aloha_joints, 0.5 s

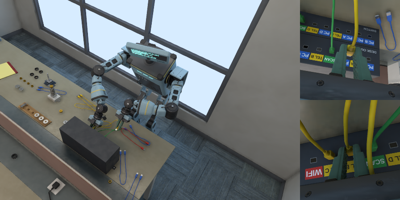R joints 119 15 -121 72 50 -46 86, 719 -110 54, 68 0 -73, 0 100 -1, 13. L joints 118 27 -92 99 55 -78 76, 621 92 183, 59 0 -81, 1 100 0, 13. Torso joints 381. Base. Camera 1417 703 1568, -62 -30 -72, -55 83 12
[2.066, 0.470, -1.597, 1.726, 0.952, -1.360, 1.321, 0.12, 2.075, 0.257, -2.103, 1.250, 0.865, -0.796, 1.498, 0.11, 0.381, 0.000, 0.000, 0.000]

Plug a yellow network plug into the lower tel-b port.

[2.068, 0.470, -1.596, 1.725, 0.953, -1.361, 1.319, 0.00, 2.097, 0.261, -2.127, 1.275, 0.861, -0.794, 1.529, 0.24, 0.380, 0.000, 0.000, 0.000]
